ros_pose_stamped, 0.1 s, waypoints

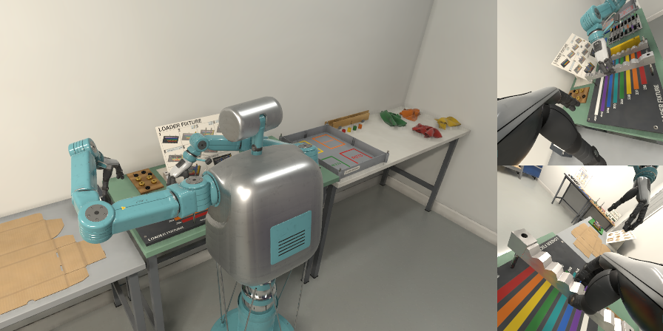R 415 149 105, 1 1 -100, 1 100 1, 16, tips 15 31 124, 24 62 125, 6 63 125. L 400 419 228, 0 0 -100, -71 71 0, 96, tips 15 12 123, 21 -106 124, 4 -106 125. Base. Camera -765 658 970, 69 -51 -50, -57 -82 5
right_pose: {position: {x: 0.4154, y: 0.1492, z: 0.1055}, orientation: {x: 0.003, y: 1.000, z: 0.006, w: 0.003}}
right_gripper: {position: 0.0163}
right_thumb: {thumb_x: 0.0147, thumb_y: 0.0313, thumb_z: 0.1240}
right_index: {index_x: 0.0241, index_y: 0.0624, index_z: 0.1254}
right_middle: {middle_x: 0.0059, middle_y: 0.0629, middle_z: 0.1252}
left_pose: {position: {x: 0.4004, y: 0.4186, z: 0.2275}, orientation: {x: -0.382, y: 0.924, z: 0.000, w: 0.002}}
left_gripper: {position: 0.0960}
left_thumb: {thumb_x: 0.0152, thumb_y: 0.0120, thumb_z: 0.1231}
left_index: {index_x: 0.0212, index_y: -0.1057, index_z: 0.1242}
left_middle: {middle_x: 0.0041, middle_y: -0.1062, middle_z: 0.1253}
base: {forward: 0.0000, left: 0.0000, turn_left: 0.000}

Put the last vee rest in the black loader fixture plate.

right_pose: {position: {x: 0.4160, y: 0.1485, z: 0.1041}, orientation: {x: 0.006, y: 1.000, z: 0.010, w: 0.007}}
right_gripper: {position: 0.0014}
right_thumb: {thumb_x: 0.0173, thumb_y: 0.0543, thumb_z: 0.1157}
right_index: {index_x: 0.0218, index_y: 0.0504, index_z: 0.1215}
right_middle: {middle_x: 0.0058, middle_y: 0.0527, middle_z: 0.1199}
left_pose: {position: {x: 0.3999, y: 0.4183, z: 0.2282}, orientation: {x: -0.385, y: 0.923, z: -0.003, w: -0.001}}
base: {forward: 0.0004, left: -0.0005, turn_left: 0.000}
